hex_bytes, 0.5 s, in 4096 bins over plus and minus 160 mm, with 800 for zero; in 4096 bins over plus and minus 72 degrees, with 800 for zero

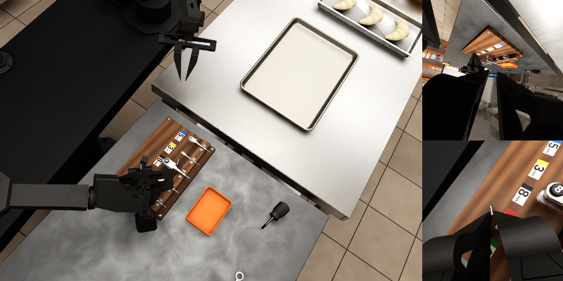R -67 883 315, -9 81 58, 98 -2 19, 5. L 29 776 553, -6 54 -84, 100 0 -8, 12. Camera 909, 12 90 42, 99 -13 0

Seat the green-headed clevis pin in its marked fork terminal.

84A8215F36B573B3B1F3D800800800800800800D1A
